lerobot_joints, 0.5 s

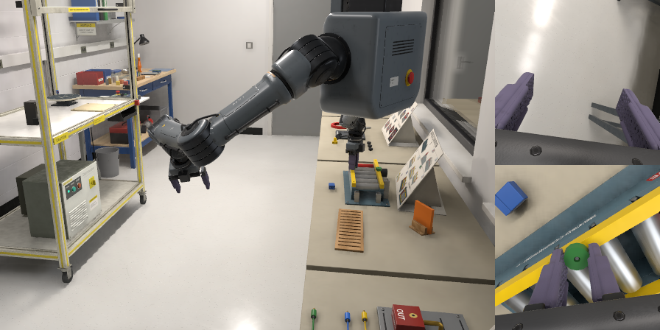R joints 38 29 53 23 36 -63 83, 398 -690 942, -1 0 -100, 13 -99 0, 26. L joints 37 44 -46 83 -65 -10 -126, 528 214 1070, 19 -50 -85, -80 -58 16, 94. Torso joints 687. Base. Camera -636 1269 1657, 62 -72 -31, -76 -65 0
{"right_j1.pos": 38.5, "right_j2.pos": 29.0, "right_j3.pos": 52.5, "right_j4.pos": 22.7, "right_j5.pos": 36.2, "right_j6.pos": -62.9, "right_j7.pos": 82.7, "right_grip.pos": 28, "left_j1.pos": 37.1, "left_j2.pos": 43.9, "left_j3.pos": -45.6, "left_j4.pos": 83.3, "left_j5.pos": -64.8, "left_j6.pos": -10.2, "left_j7.pos": -126.3, "left_grip.pos": 100, "t1.pos": 687.2, "forward.pos": 0.0, "left.pos": 0.0, "turn_left.pos": 0.0}

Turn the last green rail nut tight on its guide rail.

{"right_j1.pos": 40.6, "right_j2.pos": 30.7, "right_j3.pos": 54.2, "right_j4.pos": 19.0, "right_j5.pos": 36.3, "right_j6.pos": -60.2, "right_j7.pos": 91.1, "right_grip.pos": 19, "left_j1.pos": 37.2, "left_j2.pos": 43.8, "left_j3.pos": -45.7, "left_j4.pos": 83.2, "left_j5.pos": -64.8, "left_j6.pos": -10.2, "left_j7.pos": -126.3, "left_grip.pos": 100, "t1.pos": 687.2, "forward.pos": 0.0, "left.pos": 0.1, "turn_left.pos": 0.0}
